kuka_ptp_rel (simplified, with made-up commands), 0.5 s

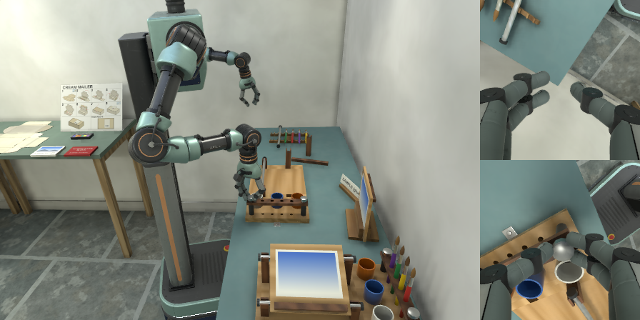R joints -38 35 129 26 -85 -118, 227 -322 101, 0 0 -100, -76 65 0, 14, tips 0 -15 144, 12 15 145, -12 18 146. L joints -22 67 119 54 -75 41, 372 422 192, 15 3 -99, -97 -21 -15, 22, tips 0 20 146, 12 -19 147, -12 -19 146. Torso joints 865. Base. Camera 83 -1252 767, 11 87 -48, 99 -16 -6

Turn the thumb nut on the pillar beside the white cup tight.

R: PTP_REL {A1 -0.28, A2 0.24, A3 -0.05, A4 0.11, A5 0.24, A6 60.33}
R: GRIP(0.1)
R: SET_thumb({thumb_x 0.0, thumb_y -2.0, thumb_z 1.7})
R: SET_index({index_x 0.0, index_y 1.3, index_z 0.4})
R: SET_middle({middle_x 0.0, middle_y 2.0, middle_z 1.4})
L: PTP_REL {A1 0.16, A2 -0.24, A3 0.00, A4 -0.12, A5 -0.25, A6 -0.10}
L: GRIP(21.6)
